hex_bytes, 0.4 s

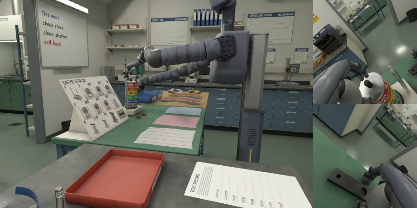R -193 316 1704, 0 100 0, -98 0 19, 48, tips 15 16 125, 24 78 125, 6 78 125, -10 40 66, -21 39 60. L -166 90 1453, -12 99 6, 96 13 -26, 45, tips 15 -17 125, 24 -77 126, 6 -77 125, -10 -41 66, -21 -39 59. Base. Camera 1150, 0 18 98, 100 -1 0

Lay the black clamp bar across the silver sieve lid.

800800800800800800CE880B8CC7CD7FB7867EC7FE7887E38008017F27FD8007E980080080080080080087A800800800800800800800800800800800800800800800800800800
